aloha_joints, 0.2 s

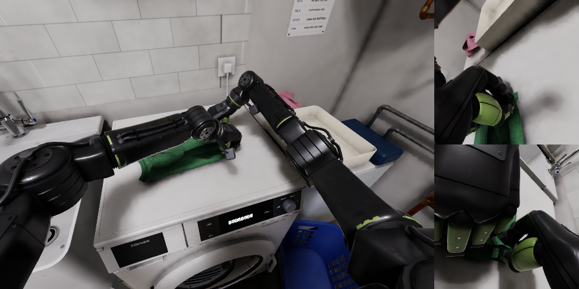R joints 70 22 -39 42 83 -88 -77, 629 -195 867, 9 5 -99, 8 100 5, 3, tips 15 41 122, 21 58 125, 4 59 125, -12 55 122, -28 57 109. L joints 87 -5 -94 66 74 -44 4, 529 -204 867, 22 0 -98, -33 94 -7, 0, tips 16 -44 121, 21 -59 124, 4 -59 124, -12 -56 122, -27 -58 109. Torso joints 341. Base. Head -18 42. Camera 102 -28 1316, 71 -23 -67, -31 -95 0
[1.514, -0.088, -1.643, 1.160, 1.292, -0.774, 0.070, 0.00, 0.016, -0.044, 0.121, 0.021, -0.059, 0.124, 0.004, -0.059, 0.124, -0.012, -0.056, 0.122, -0.027, -0.058, 0.109, 1.224, 0.386, -0.674, 0.739, 1.443, -1.537, -1.339, 0.03, 0.015, 0.041, 0.122, 0.021, 0.058, 0.125, 0.004, 0.059, 0.125, -0.012, 0.055, 0.122, -0.028, 0.057, 0.109, 0.341, 0.000, 0.000, 0.000, -0.315, 0.732]

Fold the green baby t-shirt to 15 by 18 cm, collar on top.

[1.516, -0.088, -1.641, 1.161, 1.294, -0.778, 0.069, 0.00, 0.016, -0.049, 0.119, 0.021, -0.055, 0.123, 0.004, -0.057, 0.123, -0.012, -0.056, 0.122, -0.027, -0.058, 0.109, 1.226, 0.384, -0.675, 0.739, 1.441, -1.541, -1.335, 0.00, 0.017, 0.049, 0.119, 0.021, 0.052, 0.123, 0.004, 0.058, 0.124, -0.012, 0.055, 0.122, -0.028, 0.057, 0.109, 0.340, 0.000, 0.000, 0.000, -0.315, 0.732]
